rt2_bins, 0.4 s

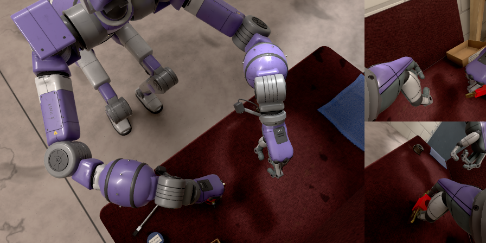R 684 -65 31, 12 -1 -99, 20 98 1, 22, tips 21 24 124, 13 77 125, 6 45 63, -10 43 56. L 738 86 141, 7 -24 -97, -97 23 -13, 15, tips 17 -26 106, 17 -68 108, 6 -43 74, -10 -40 66. Camera 859 -232 986, -39 24 -89, 61 79 -6

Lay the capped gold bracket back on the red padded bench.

0 128 128 123 128 128 128 196 128 104 136 124 153 134 128 128 128 128 128 128 128 128 128 128 128 128 215 128 128 128 128 128 128 128 128 128 128 128 128
